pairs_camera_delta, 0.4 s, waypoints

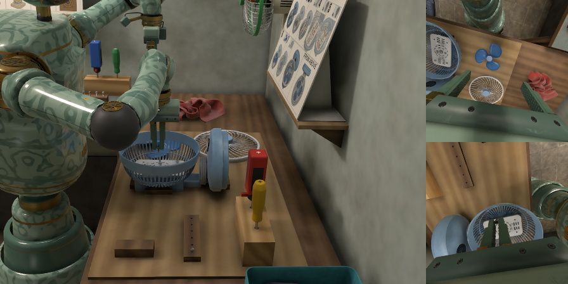R -145 6 1172, -4 90 43, -100 -1 -5, 8. L -197 -262 1448, -3 90 43, -6 -43 90, 110. Base. Camera 700, 4 -90 -43

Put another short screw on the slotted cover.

R: position x=-54 y=-31 z=+104 rotation rx=+0.3 ry=-0.1 rz=+0.2 grip=-1 | L: position x=+0 y=+0 z=+0 rotation rx=-0.1 ry=+0.0 rz=+0.0 | base forward=+0 left=+0 turn_left=+0.0
